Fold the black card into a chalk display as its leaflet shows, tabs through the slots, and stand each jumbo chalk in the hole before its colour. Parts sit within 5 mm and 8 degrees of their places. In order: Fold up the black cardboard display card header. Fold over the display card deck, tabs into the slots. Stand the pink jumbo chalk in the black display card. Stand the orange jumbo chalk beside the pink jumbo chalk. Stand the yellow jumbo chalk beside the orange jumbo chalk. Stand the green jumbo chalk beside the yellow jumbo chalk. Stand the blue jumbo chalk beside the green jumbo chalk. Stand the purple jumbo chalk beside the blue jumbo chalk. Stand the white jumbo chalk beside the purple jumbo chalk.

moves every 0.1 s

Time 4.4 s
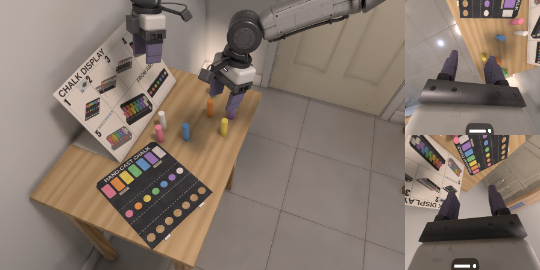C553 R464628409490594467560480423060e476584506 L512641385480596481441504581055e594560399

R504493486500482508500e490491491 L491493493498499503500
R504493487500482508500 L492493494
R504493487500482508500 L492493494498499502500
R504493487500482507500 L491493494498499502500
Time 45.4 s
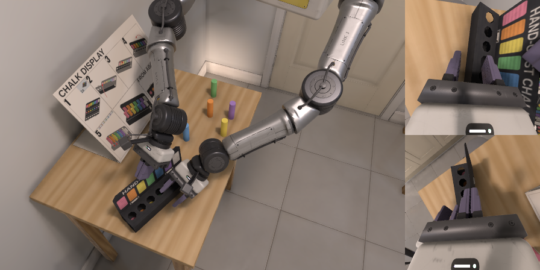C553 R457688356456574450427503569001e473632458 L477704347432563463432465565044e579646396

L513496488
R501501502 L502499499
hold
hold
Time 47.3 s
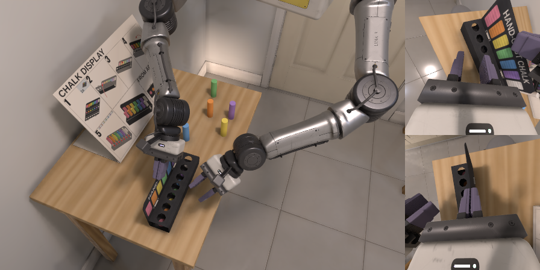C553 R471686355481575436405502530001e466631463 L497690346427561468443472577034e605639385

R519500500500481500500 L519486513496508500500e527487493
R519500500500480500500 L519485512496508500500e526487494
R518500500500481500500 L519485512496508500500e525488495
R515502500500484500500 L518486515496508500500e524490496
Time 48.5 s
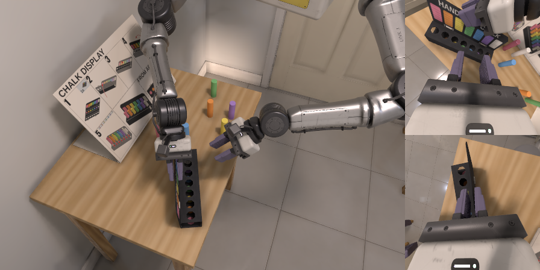C553 R482688355507575434400502492017e465632464 L508679372420557482470488595034e625634383

R500493499 L490501526498504500500
R500482500 L489502526498505500500e491507502
R499471500 L489502527497505500500e490505501
R494463500501502498500 L488502527497505500500
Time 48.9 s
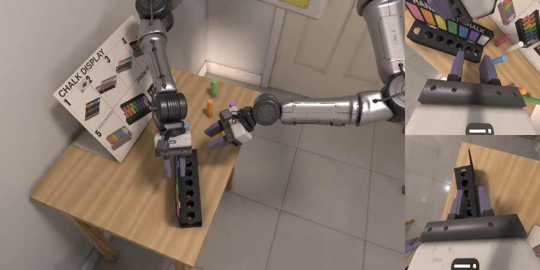C553 R482681355507574434400502492026e463629464 L504679383419557485476492597034e621638384

R488460500503505496500 L485502528498505500500
R480459501505507494500 L481503528498505500500
R474459501506509492500 L477503528497505500500
R471459501507510491500e495475499 L471504526497504500500e470508505
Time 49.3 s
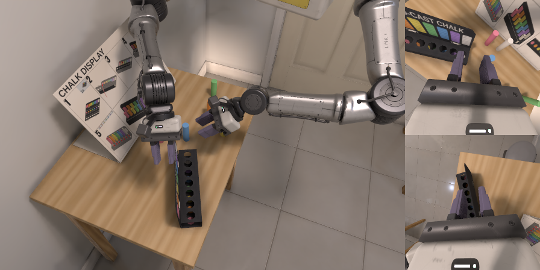C553 R474664355507578438401510502026e459620465 L496680394418556488483495598034e614642386

R472459501507511491500e498473498 L466504524498504500500
R472459500507511491500 L462505519498503500500
R472459501507511491500 L459506517498503500500
R472460501507510492500 L458506517499503500500
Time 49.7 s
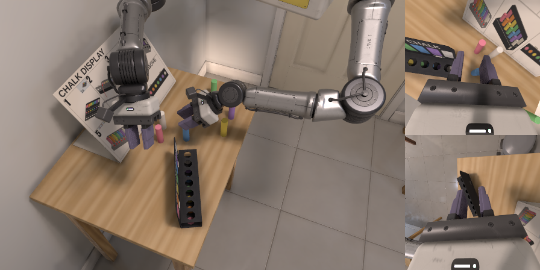C553 R462647356509583445404522519026e459610463 L481683403418556491488498599034e598645389

R474462501506510492500 L459506516499503500500e458501513
R484476500 L465508512499502500500e465501513
R495491500501502498500 L474511508499501500500e473503512
R500501501 L485515504
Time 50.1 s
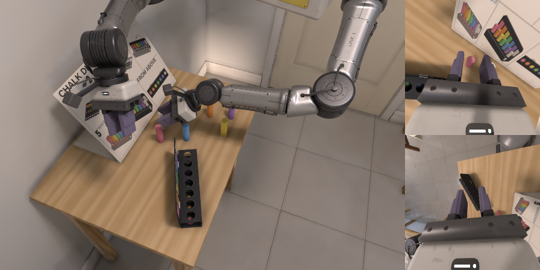C553 R455637356510585449408528529026e463604460 L466686408417556493491500600034e583646394

L492515502
L497509499
hold
hold
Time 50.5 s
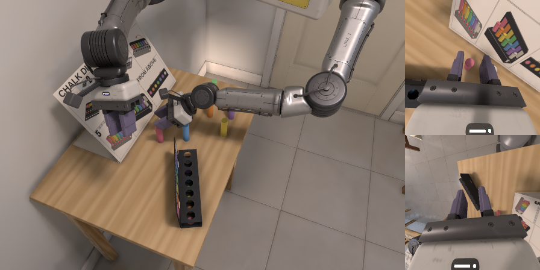C553 R455637356510585448408528529026e462604461 L464690408417556493491500600034e580648396

hold
R500500500 L500500500
hold
R499499499 L499500500
R499499498 L498500500
hold
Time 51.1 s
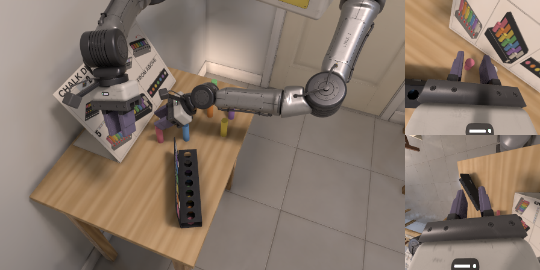C553 R455637356510585449408528529026e463604460 L463690408417556492491500600034e580648397

hold
hold
Le502504502
L500499500e504515507
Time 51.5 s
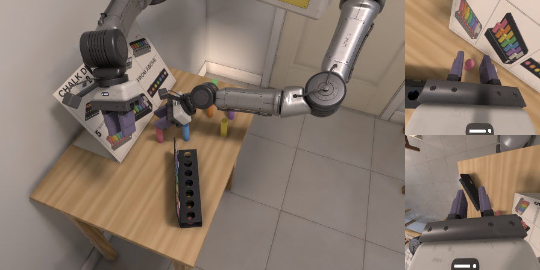C553 R455637356510585448408528529026e463604460 L463690408417556493491500600034e580648397

R500500500 Le506524512
Le506529516
Le505529519
Le504529522
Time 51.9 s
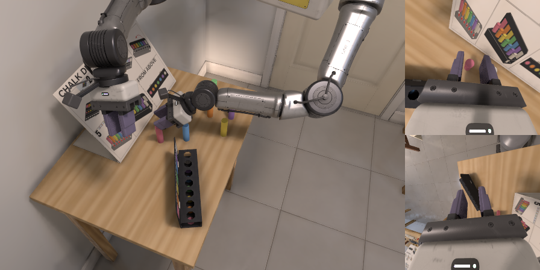C553 R455637356510585448408528529026e463604460 L463690408418556493491500600034e582659403

Le503528524
Le501528525
Le499527527
Le498522525
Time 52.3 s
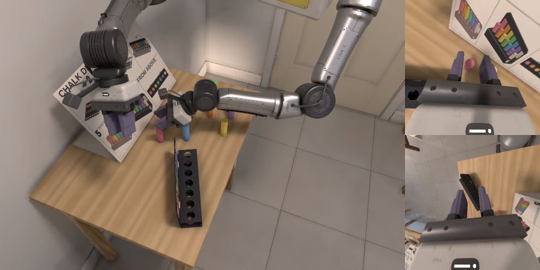C553 R455637356510585449408528529026e463604460 L463690408418556493491499600034e583670413

hold
L500500499
hold
hold
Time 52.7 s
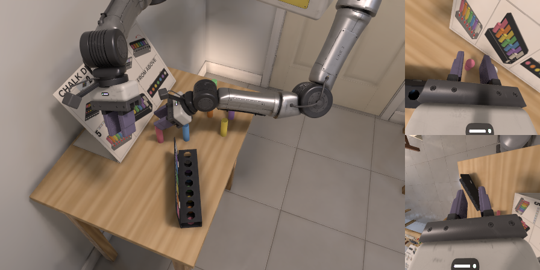C553 R455637355510585448408528529026e463604460 L463690408418556493491500600034e582673416

hold
L497508499
L495515498
L494518498
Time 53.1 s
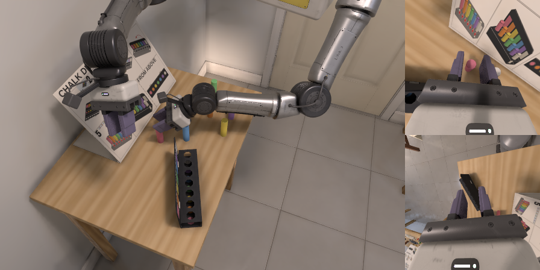C553 R455637356510585448408528529026e463604460 L462694407418556493491500600034e582673417

L496516499499500500481
L498512499
L500506500
L500503500
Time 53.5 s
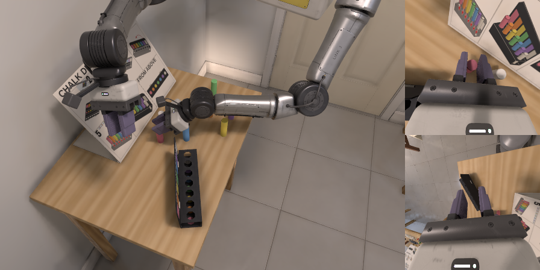C553 R455637355510585448408528529026e463604460 L461697407418556492491501600021e580673418

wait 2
L501503500500500500492
hold
L501501500
L501495500
L501485500
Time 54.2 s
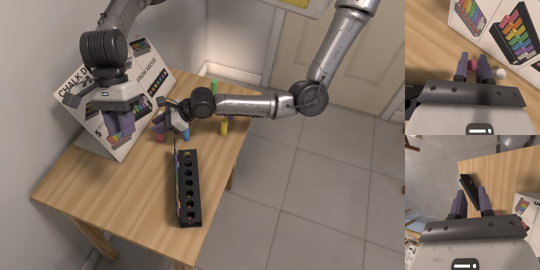C553 R455637356510585448408528529026e463604460 L461697407418556492491501600020e581673418

L500468500
L499457499
L499452500
L500452500
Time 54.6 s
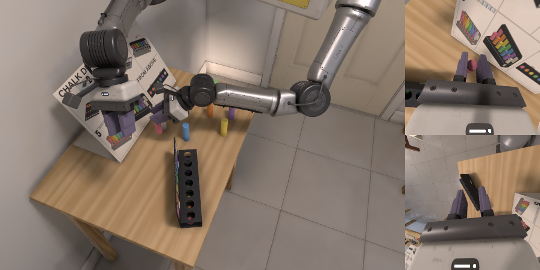C553 R455637355510585448408528529026e463604460 L461681407418556492491501600020e579670415

L502452497
L505455491
L514468477
L523482463
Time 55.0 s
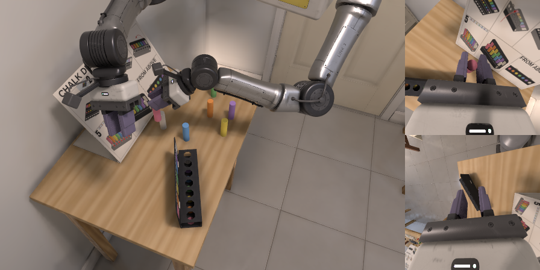C553 R455637356510585448408528529026e463604460 L463664403418556492491501600020e579663408

L530494454
L531499452
L530502452500501501500
L529502451
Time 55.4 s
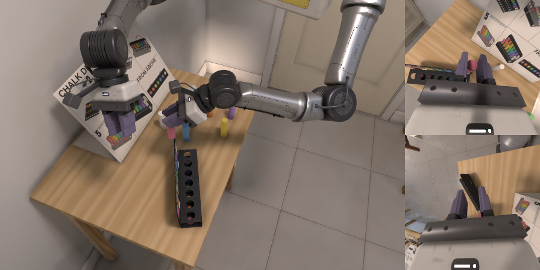C553 R455637356510585448408528529026e463604460 L476662384417556493491500600020e592660400

L528504450500500500500
L525507449
L517516450
L509524451
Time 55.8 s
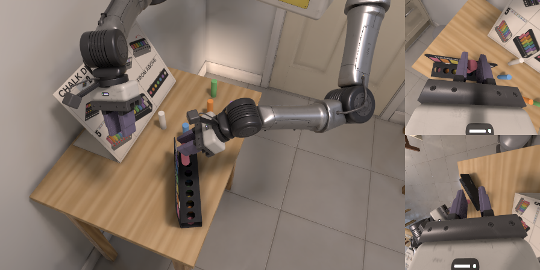C553 R455637355510585448408528529026e463604460 L486666363417556493492500600020e599656395

L503528452
L501529453
L502530456
L505529461
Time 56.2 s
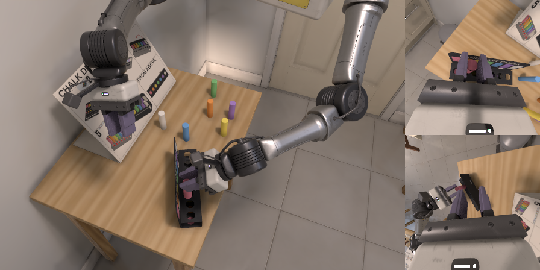C553 R455637356510585448408528529026e463604460 L488678344417556493492500600020e592653395

L505524473
L503517486
L501509496
hold
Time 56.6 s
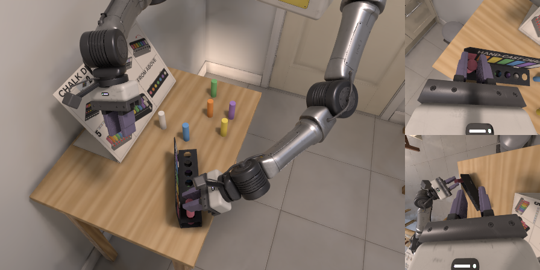C553 R455637356510585448408528529026e463604460 L489685336417556493491500600020e586651396

L500501500
hold
hold
hold
L500502500
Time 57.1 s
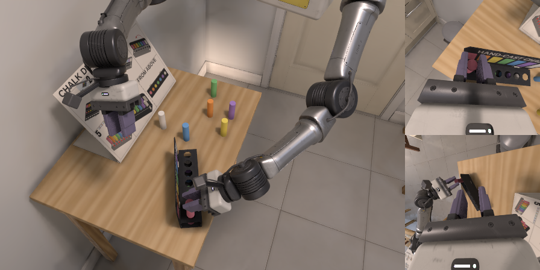C553 R455637356510585448408528529026e463604460 L489685336417556493491500600020e586651396

L500507500
L500511500
L500509501
hold
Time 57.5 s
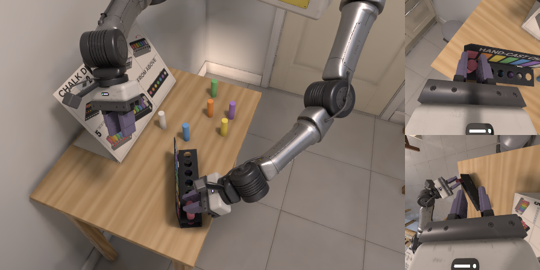C553 R455637356510585449408528529026e463604460 L489689336417556493491500600020e585652397

L500500500
hold
hold
hold
L500508500
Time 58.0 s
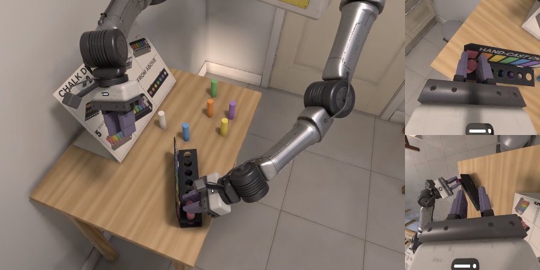C553 R455637356510585448408528529026e463604460 L489689336417556493491500600020e585652397

L500516500
L500520500
L500518500500500500510
L499512500500500500506
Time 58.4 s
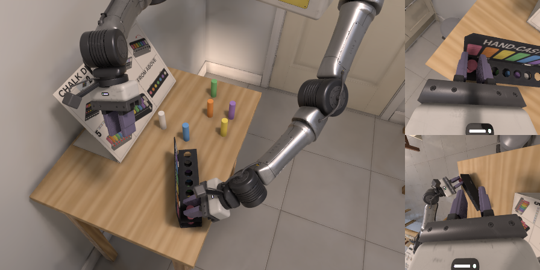C553 R455637356510585449408528529026e463604460 L489696336417556493492500600020e581652399

L500505499
L500502499
hold
hold
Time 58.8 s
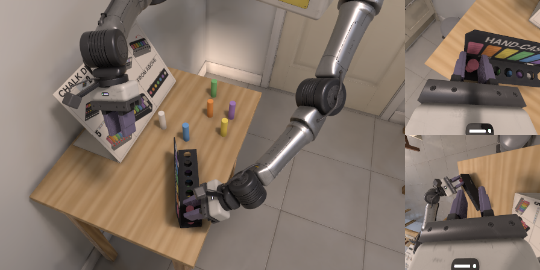C553 R455637356510585448408528529026e463604460 L489697336417556493491500600026e580651399

L501498500
L506492500
L512486503500501500508
L516484517500503500500
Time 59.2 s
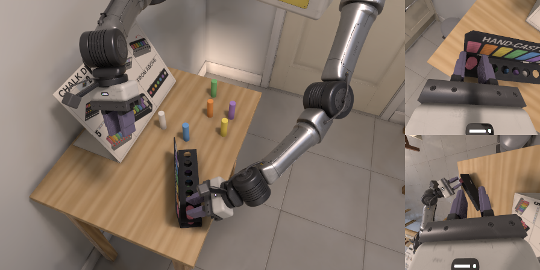C553 R455637356510585448408528529026e463604460 L492693337417556493492500600027e585654398

L515486534500506500500
L511494549500508500500e541523505
L507500557500510500500e533523510
L505503559501510500500
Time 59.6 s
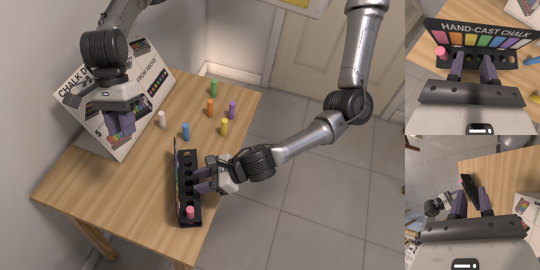C553 R455637356510585449408528529026e463604460 L496691357417556503504501600034e602662399

L505503559501510500500
L506502559500510500500
L506501559500509500500
L507500559500508500500
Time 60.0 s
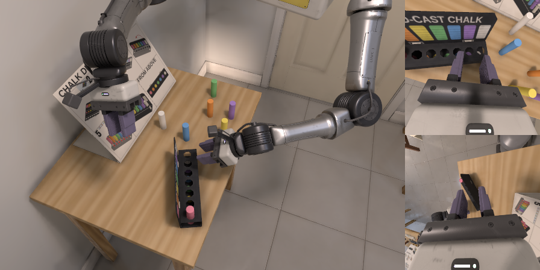C553 R455637356510585449408528529026e463604460 L499692381418556513516501599034e612668403

L507498558501508500500
L508498558501508500500
L508497557500507500500
L508497558500506500500
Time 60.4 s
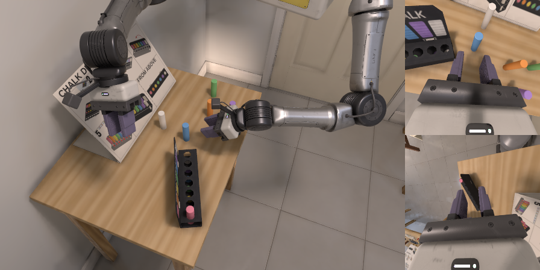C553 R455637356510585449408528529026e463604460 L502691405420556521526501597034e619673407

L508496558500506500500
L508497558500507500500
L508497556500507501500
L507500550501506500500
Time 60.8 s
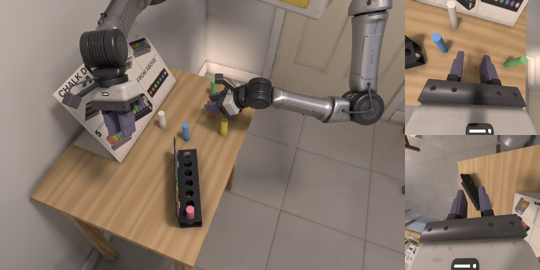C553 R455637356510585449408528529026e463604460 L505689429422556528534501594034e622678413

L506502541501505500500
L503502524
hold
hold
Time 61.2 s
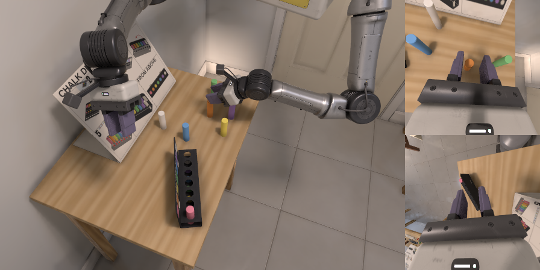C553 R455637356510585449408528529026e463604460 L506690437423556531537500593034e622681417

hold
hold
L497508500
L494515500
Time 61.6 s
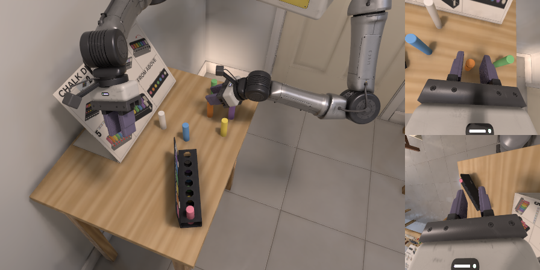C553 R455637356510585448408528529026e463604460 L506692437423556531538500593034e622681417

L493518500
L495516501500500500481
L498511501
L500506500
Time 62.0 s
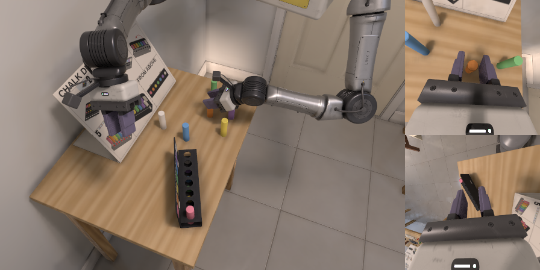C553 R455637355510585448408528529026e463604460 L504697437423556531537500593027e620682419

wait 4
L501505501500500501493
L501504501
L501499501
L500492499
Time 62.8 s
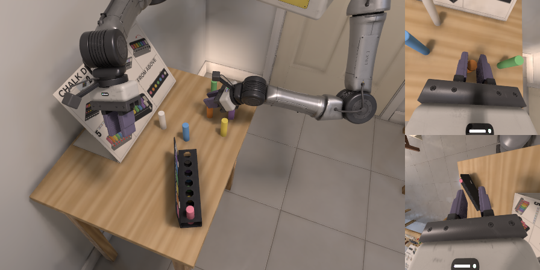C553 R455637355510585448408528529026e463604460 L504697437424557531538500593020e620682419

L499483487500498501500
L497478471500495500500
L495482456500493500500
L494489450500491500500
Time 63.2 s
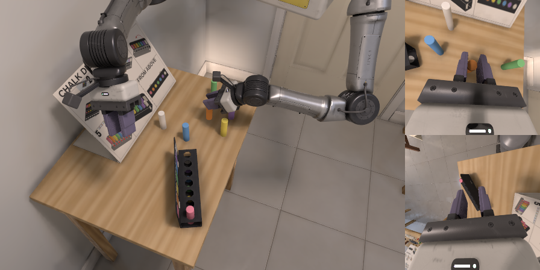C553 R455637355510585448408528529026e463604460 L503690427422556526532500595020e620679414

L494494447500490500500
L494495447500490500500
L494494445500491500500
L494494445500491500500
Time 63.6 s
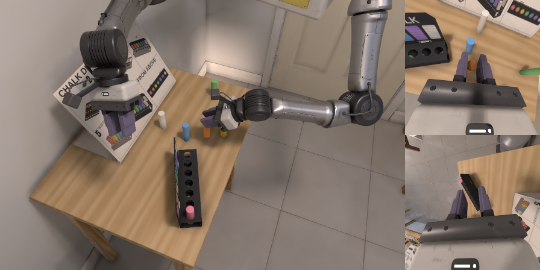C553 R455637356510585448408528529026e463604460 L501687405419556516519500598020e618674409

L495494446500490500500
L495494447500490500500
L494495447499490500500
L494495446499491500500
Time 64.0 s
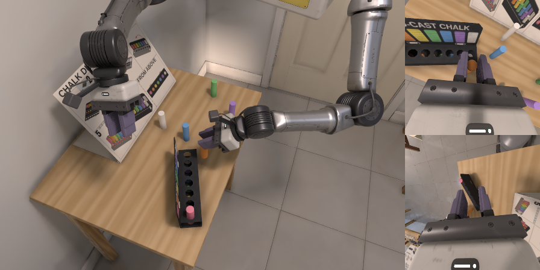C553 R455637356510585448408528529026e463604460 L498685382417556505506500600020e614670404

L493495448500492500500
L491495450500493500500
L488497454500494500500
L486499456500495500500
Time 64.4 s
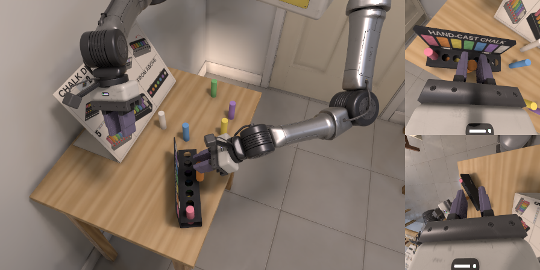C553 R455637356510585448408528529026e463604460 L495683361417556496496500600020e606664400

L485501458
L485502461499498500500
L489504472
L494506486
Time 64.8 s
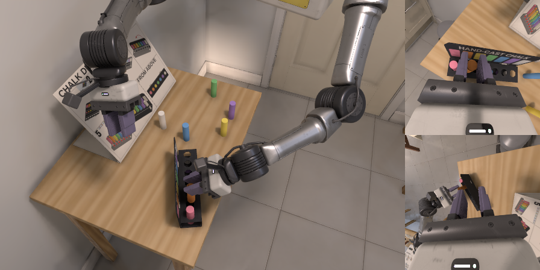C553 R455637355510585448408528529026e463604460 L489684346417556494492500600020e593657397

L498506495500499500500
hold
hold
L500500500
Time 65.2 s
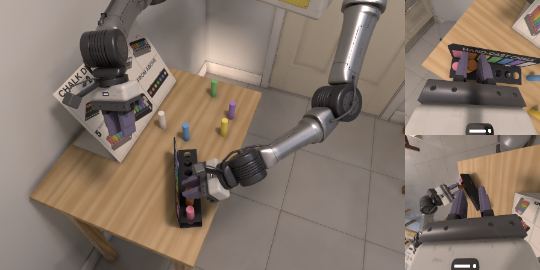C553 R455637356510585448408528529026e463604460 L489685344417556493492500600020e592657398

hold
hold
L500502500
L499506500
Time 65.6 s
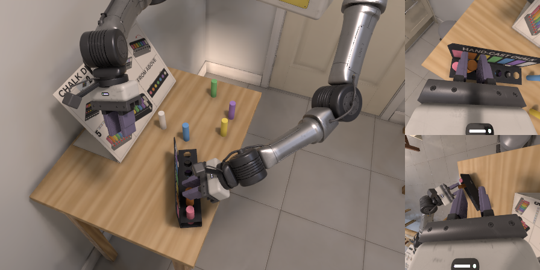C553 R455637356510585448408528529026e463604460 L489685344417556493492500600020e592657398

L499510500
L500508501
hold
hold
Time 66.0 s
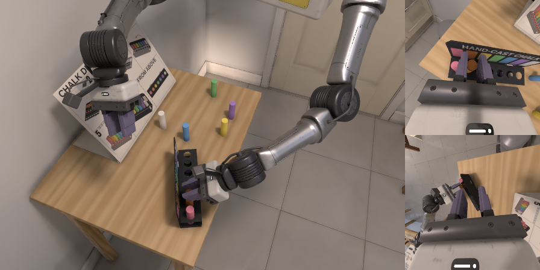C553 R455637356510585449408528529026e463604460 L489688345417556493492500600020e591658399

L500500499
hold
L500501500
L500509500
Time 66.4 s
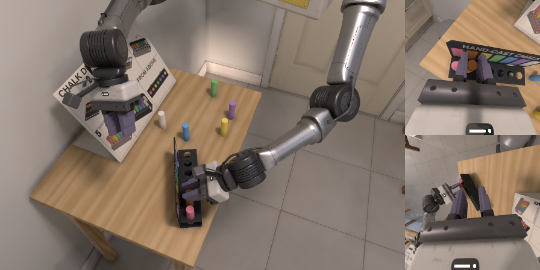C553 R455637356510585448408528529026e463604460 L489689345417556493492500600020e591657398

L500517500
L500520500
L500518500500500500510
L500513500500500500506
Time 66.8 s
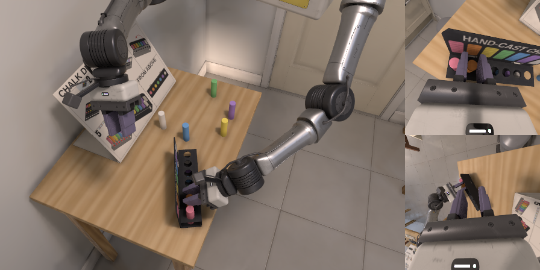C553 R455637356510585449408528529026e463604460 L489696345417555493492500600020e589659400

L500506500
L500504501
hold
hold
